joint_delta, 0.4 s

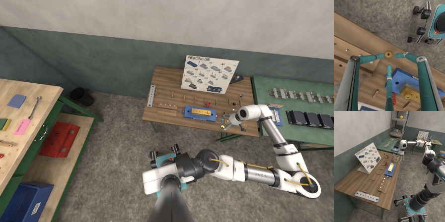R joints 86 123 -81 119 -85 86 112, 235 -532 54, 0 1 -100, 42 91 1, 37, tips 0 -25 199, 22 13 200, -21 12 199. Torso joints 259. Base. Camera 130 -26 939, 37 -9 -93, -26 -97 -1

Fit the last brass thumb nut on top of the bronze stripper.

R495507477501489477487499t500499499i500500500m500500500 B500500500
